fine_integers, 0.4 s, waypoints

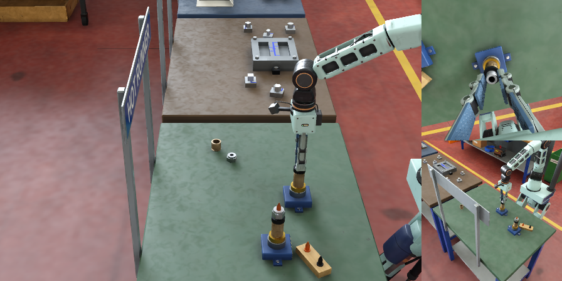R 446 -20 144, -2 0 -100, 1 -100 0, 26. Base. Camera 665 1460 1179, 2 -84 -55, -100 -2 -1
44560,-2000,14422,31381,200,-330,2558,0,0,0

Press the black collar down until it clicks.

44551,-1996,12969,31366,179,-313,2554,-7,2,-1
